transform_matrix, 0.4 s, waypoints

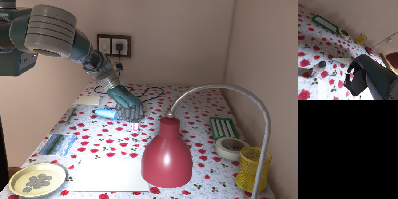R 491 -98 813, 4 -2 -100, 93 -36 4, 0, tips 17 36 106, 19 55 107, 7 43 67, -10 41 60, -22 40 54. Camera 587 -990 1249, -4 93 -36, 100 6 4
matrix: 0.362 0.932 0.039 0.491 0.932 -0.361 -0.019 -0.098 -0.004 0.043 -0.999 0.813; gripper: 0.000; thumb: 0.017 0.036 0.106; index: 0.019 0.055 0.107; middle: 0.007 0.043 0.067; ring: -0.010 0.041 0.060; little: -0.022 0.040 0.054

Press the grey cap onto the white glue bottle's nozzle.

matrix: 0.041 0.999 0.018 0.496 0.999 -0.041 -0.004 -0.088 -0.004 0.019 -1.000 0.783; gripper: 0.010; thumb: 0.017 0.029 0.107; index: 0.017 0.065 0.107; middle: 0.007 0.043 0.074; ring: -0.010 0.039 0.064; little: -0.022 0.040 0.058
